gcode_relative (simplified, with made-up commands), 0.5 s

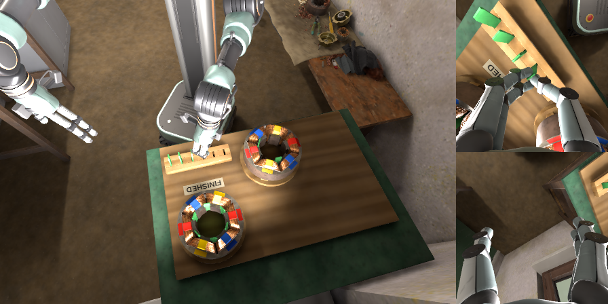R 626 -19 220, 0 0 -100, 0 100 0, 126, tips 0 -75 146, 12 74 147, -12 74 147. L 507 317 89, 10 -13 -99, -98 17 -12, 0, tips 0 5 144, 12 -7 146, -12 -3 145. Base. Camera 807 503 756, -43 -15 -89, -34 94 0

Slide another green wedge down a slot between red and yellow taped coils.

T2 G91 G1 X-1.6 Y5.0 Z62.4 A0.4 B0.2 C2.9 S0.0
